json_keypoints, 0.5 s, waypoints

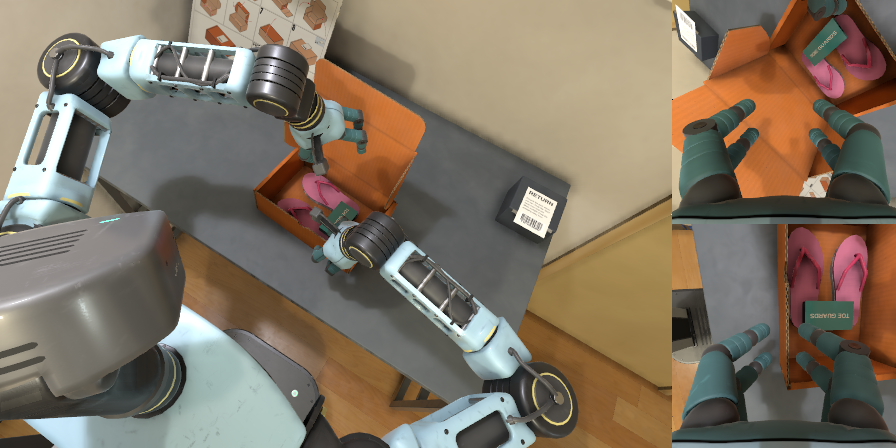R 391 -38 858, 17 35 -92, 98 -8 15, 29, tips 19 -22 131, 19 23 131, -19 22 131, -19 -22 131. L 496 31 1030, 45 -24 -86, -50 73 -47, 59, tips 19 38 131, 19 -38 131, -19 -38 131, -19 38 131. Base. Camera 107 -132 1564, 42 14 -90, 51 -85 11
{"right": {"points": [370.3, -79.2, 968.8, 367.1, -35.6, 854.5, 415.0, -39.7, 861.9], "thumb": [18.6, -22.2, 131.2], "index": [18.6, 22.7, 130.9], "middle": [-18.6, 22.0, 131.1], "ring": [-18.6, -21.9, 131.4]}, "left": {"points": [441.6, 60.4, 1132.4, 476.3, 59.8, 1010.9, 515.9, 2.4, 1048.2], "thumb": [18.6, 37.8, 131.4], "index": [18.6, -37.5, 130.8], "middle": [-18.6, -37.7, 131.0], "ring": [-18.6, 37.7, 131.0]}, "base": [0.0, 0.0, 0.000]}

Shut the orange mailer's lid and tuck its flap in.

{"right": {"points": [374.3, -65.5, 933.5, 380.2, -20.8, 821.2, 411.3, -23.5, 826.2], "thumb": [18.6, -12.1, 131.2], "index": [18.6, 14.9, 130.8], "middle": [-18.6, 12.3, 131.1], "ring": [-18.6, -10.2, 131.4]}, "left": {"points": [448.8, 71.2, 1207.2, 520.4, 62.1, 1103.5, 566.8, 50.7, 1166.9], "index": [18.6, -37.8, 130.8], "middle": [-18.6, -38.3, 131.0], "ring": [-18.6, 38.5, 131.0]}, "base": [0.0, 0.1, 0.000]}
